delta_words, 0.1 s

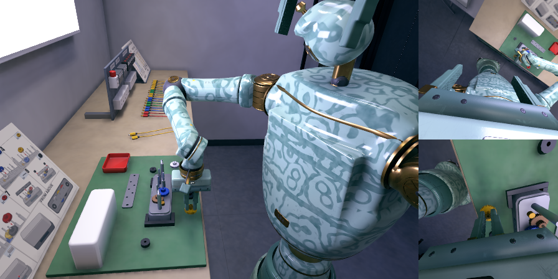R -34 569 610, -1 100 0, -99 -1 -11, 13. L 142 37 383, -15 99 -7, -44 0 90, 110. Base. Camera 631, 2 48 88, 100 -4 0

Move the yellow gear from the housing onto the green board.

R right 3 down 23 near 2 tipaway 0 close 5 L away 1 tipaway 0
